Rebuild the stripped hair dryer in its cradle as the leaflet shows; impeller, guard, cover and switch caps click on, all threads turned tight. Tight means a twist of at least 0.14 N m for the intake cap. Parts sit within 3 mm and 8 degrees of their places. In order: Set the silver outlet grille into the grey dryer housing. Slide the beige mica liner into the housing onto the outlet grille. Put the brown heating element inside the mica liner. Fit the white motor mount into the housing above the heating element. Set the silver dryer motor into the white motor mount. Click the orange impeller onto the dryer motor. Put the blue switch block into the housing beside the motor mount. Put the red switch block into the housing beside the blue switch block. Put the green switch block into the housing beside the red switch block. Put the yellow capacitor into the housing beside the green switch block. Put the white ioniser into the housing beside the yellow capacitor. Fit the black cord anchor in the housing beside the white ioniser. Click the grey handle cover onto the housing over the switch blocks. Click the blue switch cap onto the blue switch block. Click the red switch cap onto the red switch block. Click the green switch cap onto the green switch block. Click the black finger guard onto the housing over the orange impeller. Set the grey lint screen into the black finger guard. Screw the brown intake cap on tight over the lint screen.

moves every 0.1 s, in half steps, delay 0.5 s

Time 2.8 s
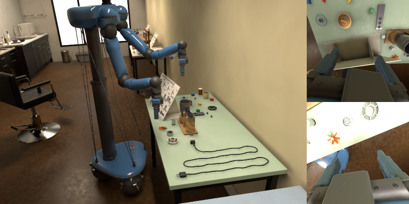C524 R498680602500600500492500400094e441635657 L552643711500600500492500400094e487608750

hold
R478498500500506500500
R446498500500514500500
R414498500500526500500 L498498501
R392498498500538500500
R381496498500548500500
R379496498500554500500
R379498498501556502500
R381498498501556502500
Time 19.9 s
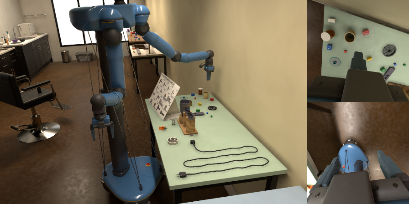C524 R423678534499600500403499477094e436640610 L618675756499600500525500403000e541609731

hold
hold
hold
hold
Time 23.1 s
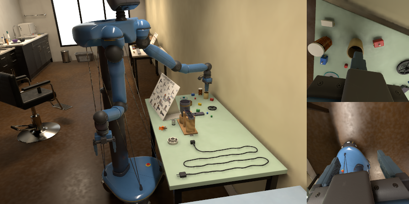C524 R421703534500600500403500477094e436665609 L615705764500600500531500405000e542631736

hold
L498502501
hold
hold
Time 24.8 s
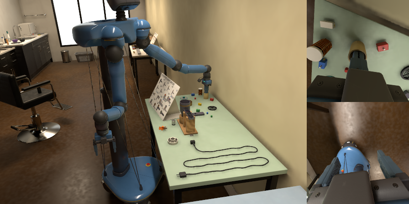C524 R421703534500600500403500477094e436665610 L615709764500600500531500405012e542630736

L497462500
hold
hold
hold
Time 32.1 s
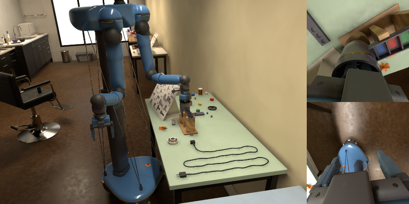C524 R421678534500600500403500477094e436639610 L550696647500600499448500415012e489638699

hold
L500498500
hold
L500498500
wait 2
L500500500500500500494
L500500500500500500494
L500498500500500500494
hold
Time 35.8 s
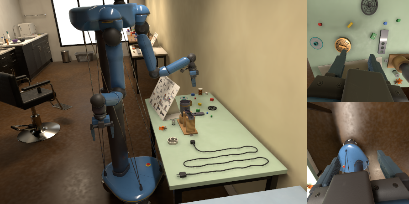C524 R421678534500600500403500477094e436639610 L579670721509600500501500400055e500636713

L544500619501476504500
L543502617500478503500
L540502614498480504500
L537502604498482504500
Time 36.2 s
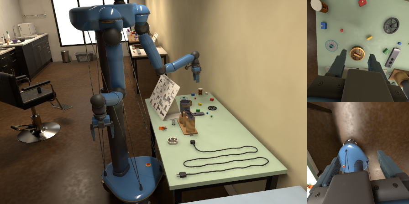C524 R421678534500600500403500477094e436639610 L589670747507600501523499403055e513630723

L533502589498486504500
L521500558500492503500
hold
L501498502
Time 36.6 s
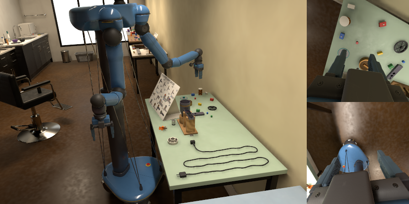C524 R421678534500600500403500477094e436639610 L597671769503600501538500408055e524622734

hold
hold
R500506500 L500508500
R500518500e500518500 L501520502e500518500
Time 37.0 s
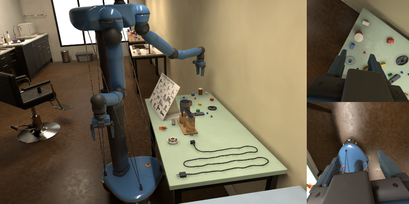C524 R421678534500600500403500477094e436639610 L604672789500600499548499412055e536606747

R500534503e500536500 L500534500e500536500
R500544500e501544502 L499546498e500544500
R500550500e501542502 L500550500e501540502
R499548498e501542502 L500546500e501540502
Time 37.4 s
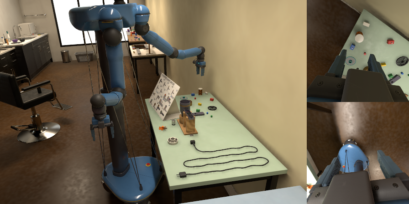C524 R421679534500600500403500477094e436639610 L604671788500600500548500412055e536606747

R499540498e500540500 L500538500e500540500
R500536500e500540500 L500538500e500540500
R500536500e500540500 L500538500e500540500
R500538500e500540500 L500538500e500540500
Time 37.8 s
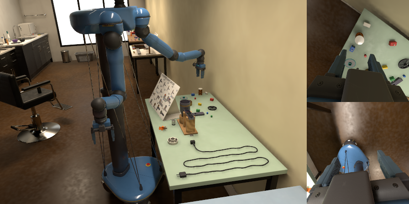C524 R421687534500600500403500477094e436648610 L604680788500600500548500412055e536614747

R500536500e500540500 L500536500e500540500
R500528500e500540497 L500528500e499542498
Re500524497 Le499526498
hold
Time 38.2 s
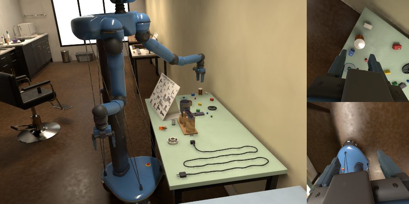C524 R421696534500600500403500477094e436657610 L604690788500600500548500412055e536623747

hold
hold
hold
R500502500 L504512499
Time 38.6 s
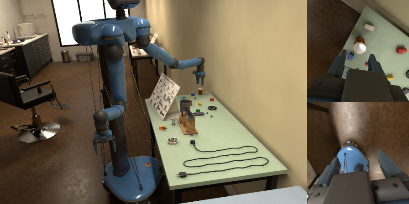C524 R421703534500600500403500477094e436665610 L604697788500600500548500412055e536631747

L509522498
L507528497500502500500
L505528496
L502518499
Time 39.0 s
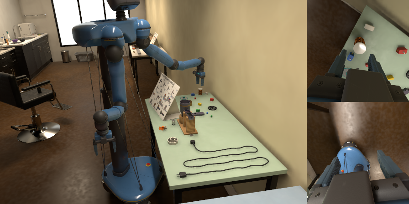C524 R421703534500600500403500477094e436664610 L604696788500600500548500412055e536631747

L500506500
L500500500
hold
L500502500
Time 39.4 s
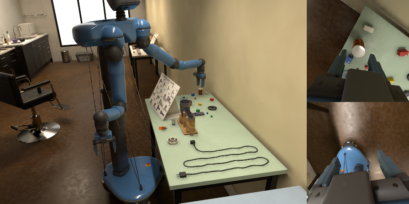C524 R421703534500600500403500477094e436664610 L605702788500600500547500412055e538628747

L500516500
L500526500
L500518500
hold
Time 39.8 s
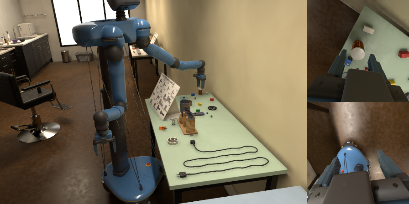C524 R421703534500600500403500477094e436664610 L606703788500600500547500412055e539628747

hold
L499500498500500500460
L499500498500500500460
L500500500500500500460
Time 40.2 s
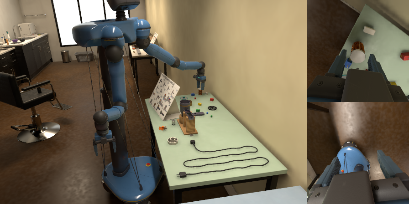C524 R421703534500600500403500477094e436664610 L606707788500600500547500412055e540626748

hold
L500498500500500500460
L500498500500500500460
L500494500
L500470500
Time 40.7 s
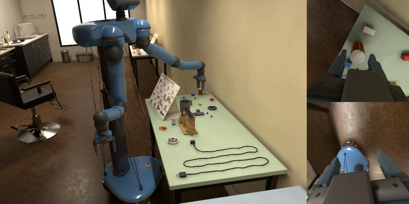C524 R421703534500600500403500477094e436664610 L606707788500600500547500412054e540626748

L500450500
L500462500
hold
hold
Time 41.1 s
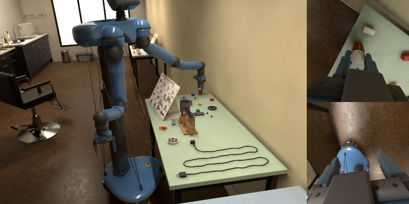C524 R421703534500600500403500477094e436664610 L606707788500600500547500412037e540626748

hold
L500498500
hold
hold
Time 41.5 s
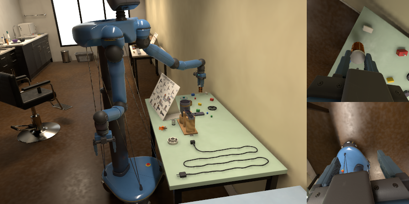C524 R421703534500600500403500477094e436664610 L605700788500600500547500412037e538629747

L511486478502502499500
L525472452502506499500
L535466423502510499500
L542464402500514497500
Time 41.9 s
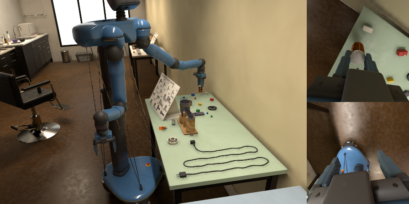C524 R421703534500600500403500477094e436664610 L606700788500600500547500412037e538629747

L544466392500518497500
L545468390500520497500
L539472389501520494500
L536472389501522494500
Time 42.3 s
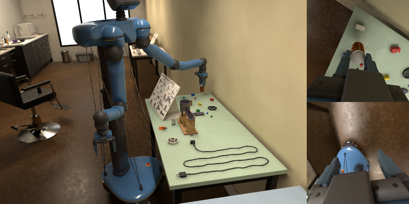C524 R421703534500600500403500477094e436664610 L611695778501600501543500410037e539632741

L535474387501524494500
L534474386501524494500
L530474384501524494500
L527474383501524494500
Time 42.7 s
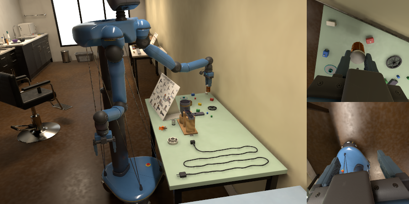C524 R421703534500600500403500477094e436664610 L620687753504600502529500404037e541634729

L521478383498522494500
L518480383498522494500
L516480382499522496500
L512482380499522496500
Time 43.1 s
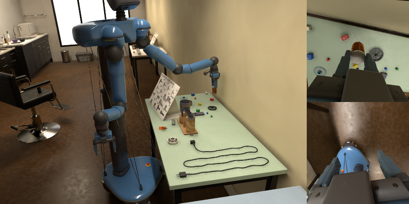C524 R421703534500600500403500477094e436664610 L628682728509600501511500401037e544634718

L507484378499520496500
L507486381499516496500
L505490391497512497500
L503492411497510497500
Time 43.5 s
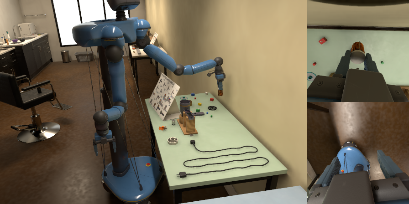C524 R421703534500600500403500477094e436664610 L632677702513599499494500400037e546632706

L500494449
hold
hold
hold
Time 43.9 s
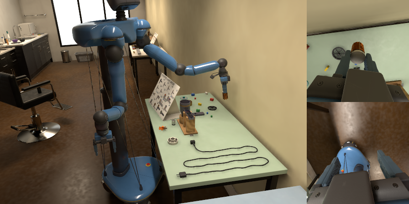C524 R421703534500600500403500477094e436664610 L634674675515599497481500402037e547628694

hold
hold
R500494500 L500494500
R500482500e500482500 L500482500e500482500
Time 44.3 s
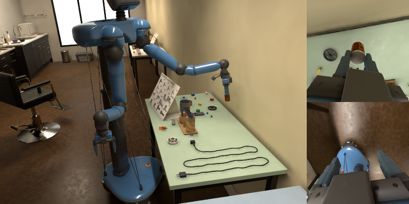C524 R421703534500600500403500477094e436664610 L634674669516599496479499402037e547627691

R500464500e500464500 L500464500e500464500
R498454501e500456500 L498454501e500456500
R498456501e500458500 L498454501e500458500
R500462500e500460500 L500462500e500460500
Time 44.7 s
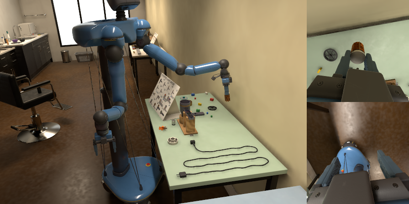C524 R421703534500600500403500477094e436664610 L634674669516599496479499402037e548627691

R500476500e501470502 L500476500e500470500
hold
R500500500
hold
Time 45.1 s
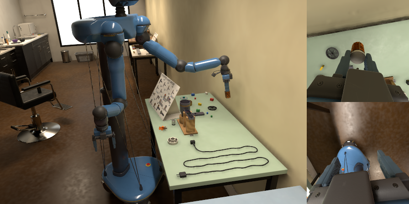C524 R421694534500600500403500477094e436656609 L634664669516599496479499402037e548618691

hold
hold
B500499501
B498495506
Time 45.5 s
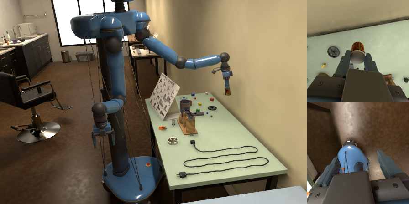C524 R421691534500600500403500477094e436652610 L634662669516599496479499402037e547615691

B495489512
B492482518
B490475524
L494494495 B488470531
B486466536
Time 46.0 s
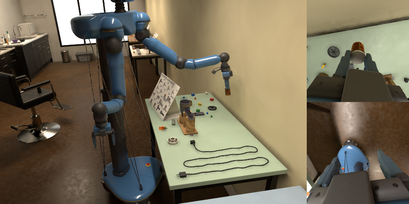C524 R421691533500600500403500476094e436652609 L633662670516599496480499402037e547615691

B485462539
B484458543
B483455546
B482454547
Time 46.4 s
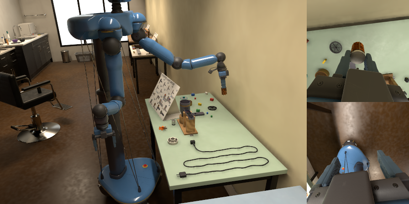C524 R423691524500600500405500469094e433652601 L625662676516599497487499401037e537615691

B482453547
B482454547
B483455547
B483457545
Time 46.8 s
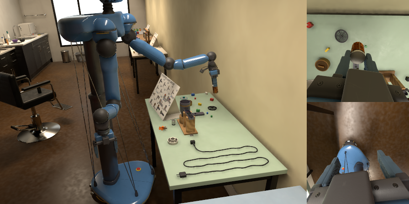C524 R429691509500600500410500457094e428652586 L609662686517599499500499400037e520615689

B484460541
B486464537
B488469532
B489474527
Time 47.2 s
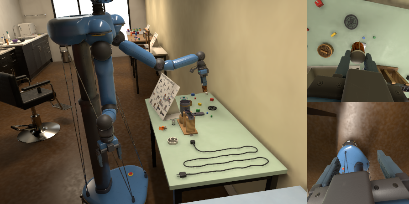C524 R438691492500600500417500444094e426652569 L589661694517599502515499401037e501615685

B491480521
B494486515
B497492508
hold
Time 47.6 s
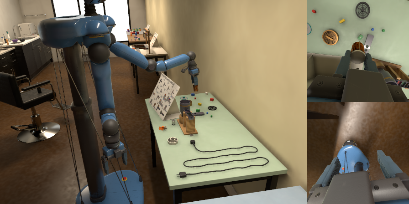C524 R446691480500600500424500435094e426652555 L574661698516599504526499403037e487615679

hold
hold
hold
hold
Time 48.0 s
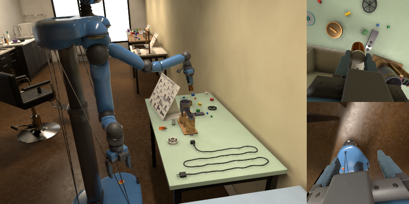C524 R450691476500600500427500431094e426652549 L567661699516599505531499405037e481615676

hold
hold
hold
hold
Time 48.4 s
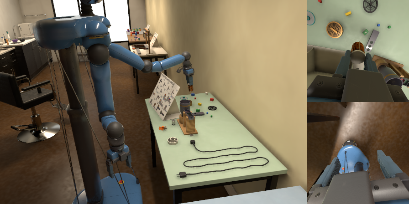C524 R451691476500600500427500431094e426652549 L567662700516599504531499405037e481615676

L489496469500504498500
L476490435501510496500
L466486408501516496500
L461480395502520498500
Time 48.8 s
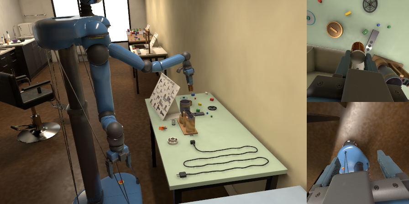C524 R450691476500600500427500431094e426652549 L567661699516599505531499405037e481615676

L461480389500524498500
L461482389500524500500
L459488391500524502500
L459498393498522502500
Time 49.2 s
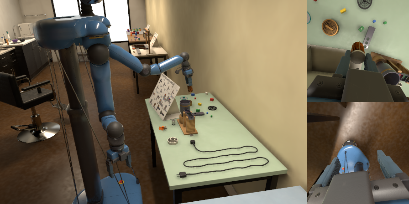C524 R450691476500600500427500431094e426652549 L563660687519598504524499403037e476623670

L463510407499516504500
L472516425499512506500
L483512458499506506500
hold
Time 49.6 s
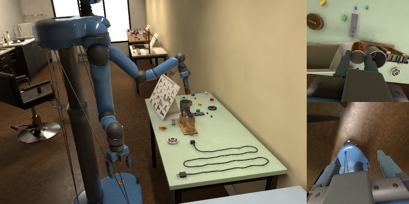C524 R450691476500600500427500431094e426652549 L554656663520598501506500400037e469631659

hold
hold
L504524499501500508500
L508550497500500516500
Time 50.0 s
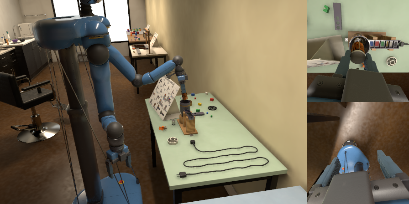C524 R450691476500600500427500431094e426652549 L548658647517599499497500400037e465634652

L510564498501500520500
L510570500503500518500
L508566501502500512500
L502556500
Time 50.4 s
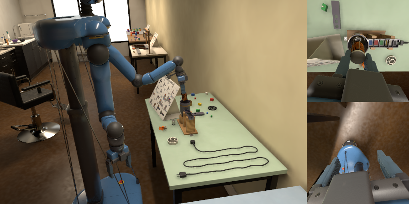C524 R450691476500600500427500431094e426652549 L548661647514599499497499400037e466633652

L500538500
L498522500500500500500
L498514500
L500514500
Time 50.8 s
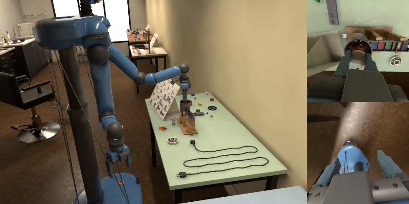C524 R451691476500600500427500431094e426652549 L550676647501600500497500400037e471629652

L502510500
hold
hold
hold
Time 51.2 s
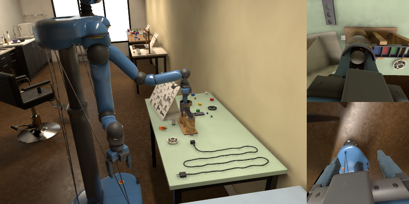C524 R450691476500600500427500431094e426652549 L550682647500600500497500400037e470629652

hold
hold
L498500498
hold
hold
